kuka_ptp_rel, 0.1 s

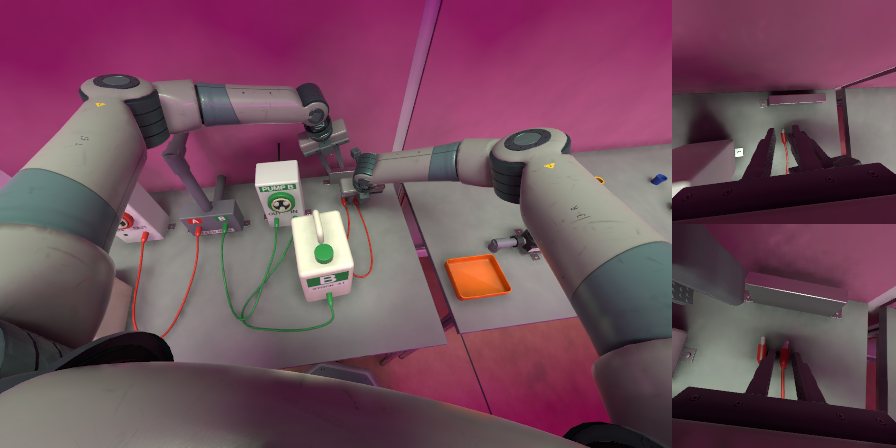R joints 79 4 -119 70 66 -46 64, 723 47 16, 36 13 -92, 33 -94 -1, 31. L joints 83 29 -99 85 75 -60 83, 738 124 149, 27 -16 -95, 35 -90 25, 31. Torso joints 854. Base. Camera 129 14 728, 56 10 -82, 17 -99 0

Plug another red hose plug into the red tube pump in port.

R: PTP_REL {A1 -0.04, A2 -0.03, A3 -0.22, A4 0.16, A5 -0.71, A6 0.19, A7 0.69}
R: GRIP(0.3)
L: PTP_REL {A1 -0.01, A2 -0.04, A3 0.01, A4 -0.09, A5 0.04, A6 0.00, A7 -0.06}
